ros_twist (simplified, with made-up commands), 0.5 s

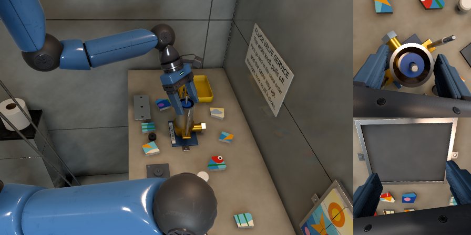R 327 -324 198, 0 0 -100, 0 100 0, 94. L 512 150 137, 28 -41 -87, -82 -57 0, 68. Base. Camera 253 -473 722, 25 68 -69, 96 -29 6

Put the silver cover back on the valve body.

right_twist: {linear: {x: 0.000, y: 0.000, z: 0.000}, angular: {x: 0.00, y: 0.00, z: 0.00}}
right_gripper: {position: 0.094}
left_twist: {linear: {x: -0.007, y: 0.009, z: 0.052}, angular: {x: 0.03, y: -0.01, z: -0.02}}
left_gripper: {position: 0.079}
cmd_vel: {linear: {x: 0.000, y: 0.000}, angular: {z: 0.000}}
